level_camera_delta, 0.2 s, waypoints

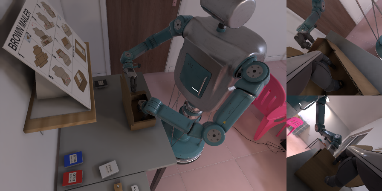R 5 735 715, 10 78 -62, 22 -62 -75, 27, tips 15 17 124, 15 75 125, 7 44 74. L 55 804 590, -16 99 -4, 29 0 -96, 26, tips 15 -18 124, 15 -75 125, 6 -44 74. Base. Camera 822, 6 73 68, 100 -9 0

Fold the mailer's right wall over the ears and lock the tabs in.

R504508483514500504501t500500500i500502500m500500500 L501509499500500499485t499496500i501498501m500500499 B500500500
